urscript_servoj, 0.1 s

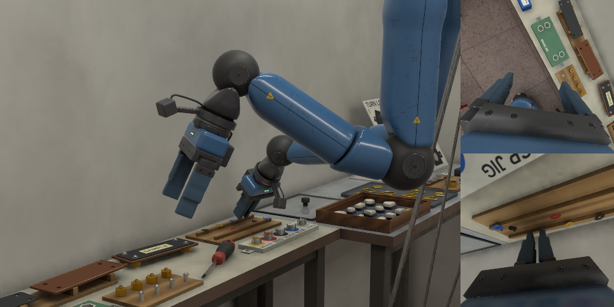R joints 0 2 81 -20 -49 32, 572 -276 44, 57 -26 -78, 41 91 0, 12. L joints 30 -7 131 0 -100 -170, 402 401 231, 37 21 -91, 63 -77 8, 94. Torso joints 785. Base. Camera -159 1486 504, 39 -91 -16, -92 -40 -1
servoj([0.0052, 0.0426, 1.4212, -0.3490, -0.8573, 0.5623]) # right
rq_move(223) # right
servoj([0.5274, -0.1159, 2.2898, 0.0071, -1.7389, -2.9668]) # left
rq_move(0) # left
set_torso([0.785])
set_base([0.000, 0.000, 0.0000])

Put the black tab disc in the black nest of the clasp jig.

servoj([0.0341, 0.0267, 1.4773, -0.3173, -0.8855, 0.5102]) # right
servoj([0.5271, -0.1164, 2.2907, 0.0069, -1.7391, -2.9665]) # left
set_base([0.000, 0.000, -0.0001])
